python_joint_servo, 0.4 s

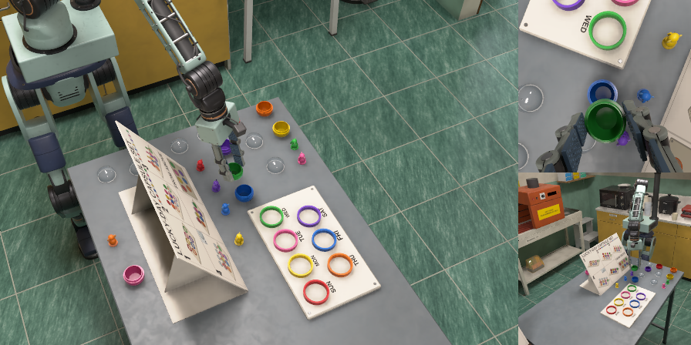R joints -35 48 -13 84 20 37 -23, 596 296 914, 19 14 -97, 58 -81 0, 46. Torso joints 399. Base. Camera 1539 -91 2160, -56 27 -78, 44 90 0
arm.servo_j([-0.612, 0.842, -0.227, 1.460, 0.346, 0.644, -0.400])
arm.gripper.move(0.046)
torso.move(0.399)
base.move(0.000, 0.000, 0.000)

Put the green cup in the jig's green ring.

arm.servo_j([-0.567, 1.163, -0.283, 0.871, 0.356, 0.894, -0.249])
arm.gripper.move(0.037)
